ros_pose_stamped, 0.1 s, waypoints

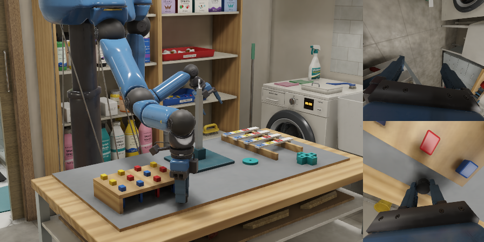R 443 -714 38, 0 0 -100, 6 100 0, 33. L 409 407 46, 45 27 -85, 79 34 52, 94. Base. Camera 664 -2008 612, -16 95 -26, 99 17 0
right_pose: {position: {x: 0.4430, y: -0.7143, z: 0.0376}, orientation: {x: 0.030, y: 1.000, z: 0.002, w: 0.002}}
right_gripper: {position: 0.0329}
left_pose: {position: {x: 0.4089, y: 0.4070, z: 0.0462}, orientation: {x: 0.521, y: 0.809, z: 0.246, w: 0.118}}
left_gripper: {position: 0.0940}
base: {forward: 0.0000, left: 0.0000, turn_left: 0.000}

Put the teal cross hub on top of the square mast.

right_pose: {position: {x: 0.4487, y: -0.7123, z: 0.0583}, orientation: {x: 0.031, y: 1.000, z: -0.001, w: 0.004}}
right_gripper: {position: 0.0212}
left_pose: {position: {x: 0.4426, y: 0.3912, z: 0.0500}, orientation: {x: 0.553, y: 0.786, z: 0.252, w: 0.111}}
base: {forward: 0.0002, left: -0.0001, turn_left: 0.000}
